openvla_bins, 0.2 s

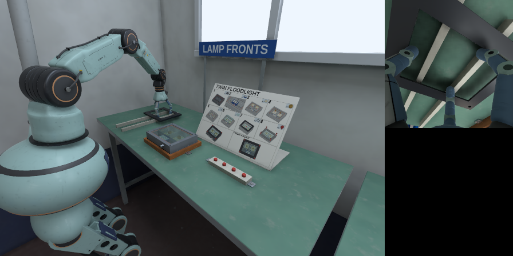R -210 -106 1249, 1 91 42, 66 30 -68, 103, tips 0 -63 147, 49 31 149, -48 31 148. Base. Camera 450, -1 -91 -41

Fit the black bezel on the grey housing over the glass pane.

128 128 128 128 128 128 255 128 122 127 137 131 125 119 131 125 128 128 128
